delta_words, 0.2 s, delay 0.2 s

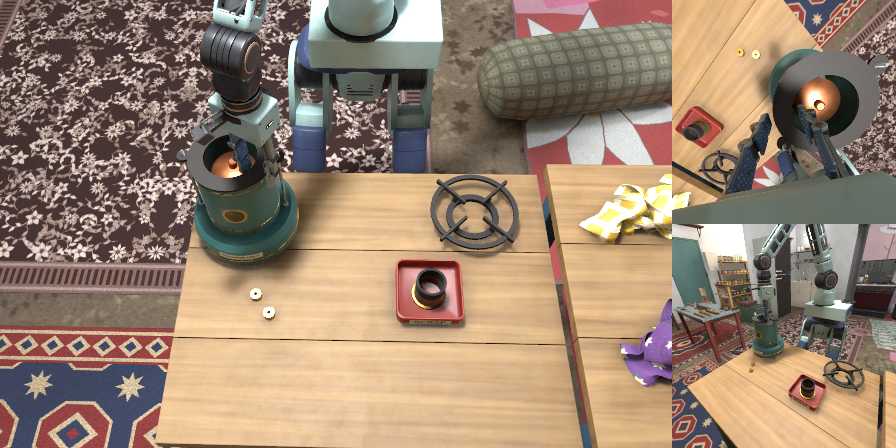R -163 891 655, 0 100 0, -85 0 53, 48. Base. Camera 1134, -2 86 52, 100 3 0

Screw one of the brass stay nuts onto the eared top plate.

R right 1 up 42 near 3 ccw 1 B500500500
